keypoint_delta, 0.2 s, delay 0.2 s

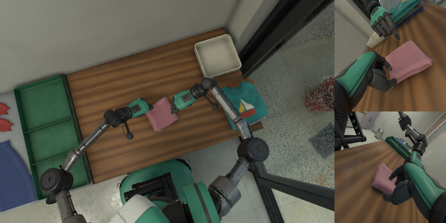R 54 1093 190, -24 96 -15, -85 -28 -45, 25, tips 15 19 124, 15 75 125, 6 44 74, -10 41 66, -22 39 60. L -99 1117 189, 19 98 10, -84 21 -51, 14, tips 15 -26 124, 15 -67 125, 7 -44 71, -10 -41 62, -22 -39 57. Base. Camera 1164, 0 99 17, 100 0 0

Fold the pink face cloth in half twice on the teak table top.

R500500500496499498504501502t500499500i500500500m500500500r500500500l500500500 L494493497497501497504499502t500503500i500498500m500500503r500500503l500500502 B500500500
